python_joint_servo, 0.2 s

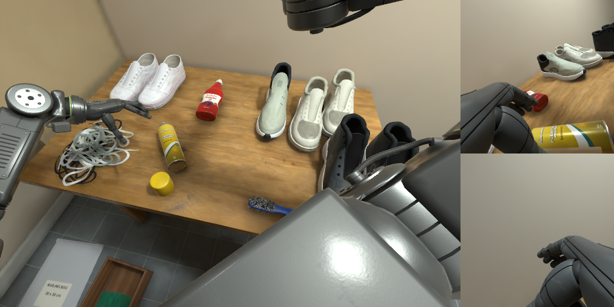R joints 9 130 9 140 -133 76 -2, 470 -354 442, 94 3 -33, 8 -99 15, 81, tips 13 -10 103, 18 89 104, 3 90 105, -11 90 102, -24 88 86. L joints 63 18 -53 67 102 -71 -35, 564 -22 145, -27 -35 -90, -29 92 -27, 80, tips 13 7 104, 18 -85 105, 3 -86 105, -10 -86 102, -24 -85 88. Torso joints 644. Camera 114 -40 544, 49 -31 -82, -54 -84 0
right.servo_j([0.154, 2.274, 0.161, 2.437, -2.324, 1.329, -0.037])
right.gripper.move(0.081)
right.move_thumb(0.013, -0.010, 0.103)
right.move_index(0.018, 0.089, 0.104)
right.move_middle(0.003, 0.090, 0.105)
right.move_ring(-0.011, 0.090, 0.102)
right.move_little(-0.024, 0.088, 0.086)
left.servo_j([1.103, 0.314, -0.922, 1.166, 1.780, -1.234, -0.604])
left.gripper.move(0.080)
left.move_thumb(0.013, 0.007, 0.104)
left.move_index(0.018, -0.085, 0.105)
left.move_middle(0.003, -0.086, 0.105)
left.move_ring(-0.010, -0.086, 0.102)
left.move_little(-0.024, -0.085, 0.088)
torso.move(0.644)

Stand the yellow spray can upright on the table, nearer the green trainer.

right.servo_j([0.156, 2.274, 0.161, 2.438, -2.322, 1.329, -0.039])
left.servo_j([1.201, 0.215, -1.049, 1.049, 1.769, -1.252, -0.762])
left.move_thumb(0.013, 0.008, 0.104)
left.move_index(0.018, -0.085, 0.106)
left.move_middle(0.003, -0.086, 0.106)
left.move_ring(-0.011, -0.086, 0.102)
